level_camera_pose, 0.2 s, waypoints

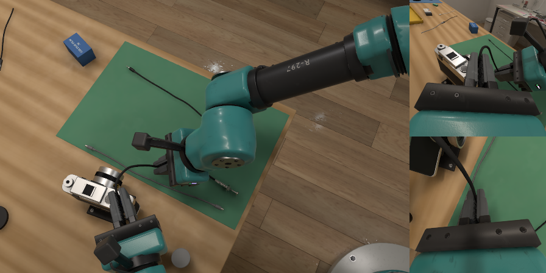R -77 666 205, -60 80 1, -12 -10 99, 3. L -138 579 123, -35 7 93, 94 1 35, 6. Camera 712, 0 93 38, 100 0 0
R481666301440580501488490599003 L466645281465507593594501535006

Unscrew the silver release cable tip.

R481666301440580501488490599000 L466644281447507585585501553000
